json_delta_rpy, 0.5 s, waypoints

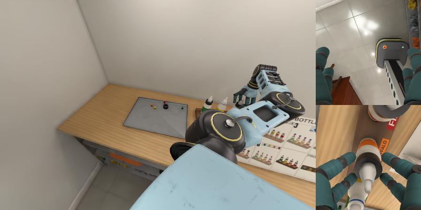R -48 -775 156, -1 0 -100, -67 74 1, 37, tips 20 -26 130, 19 27 130, -19 27 130, -19 -26 131. L 454 342 265, 0 0 -100, 0 -100 0, 112, tips 19 66 131, 19 -66 131, -19 -66 131, -19 66 131. Base. Head -54 44. Camera 99 -68 626, 42 -58 -70, -81 -58 0

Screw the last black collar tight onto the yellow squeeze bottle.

{"right": {"position": {"x": 34.7, "y": -0.5, "z": 80.6}, "rotation": {"roll": 0.2, "pitch": -0.4, "yaw": 8.8}, "grip": 0.37, "thumb": {"thumb_x": -1.0, "thumb_y": -3.0, "thumb_z": 1.0}, "index": {"index_x": 0.0, "index_y": 2.0, "index_z": 1.0}, "middle": {"middle_x": 0.0, "middle_y": 2.0, "middle_z": 1.0}, "ring": {"ring_x": 0.0, "ring_y": -3.0, "ring_z": 1.0}}, "left": {"position": {"x": -0.1, "y": -0.1, "z": -0.4}, "rotation": {"roll": 0.0, "pitch": 0.1, "yaw": 0.0}}, "base": {"forward": 0.0, "left": 0.1, "turn_left": 0.0}, "head": {"pan": 0.2, "tilt": 0.0}}
